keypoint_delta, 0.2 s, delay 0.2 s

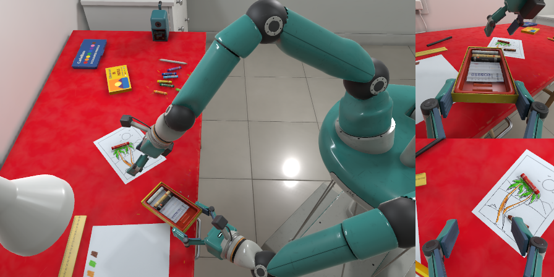R -202 760 562, -59 81 5, 14 5 99, 76. L -52 785 393, -79 18 59, 60 0 80, 78. Camera 843, 0 76 64, 100 0 0

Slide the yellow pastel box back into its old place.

R534491412476503539546496557 L500500500496500495503500505
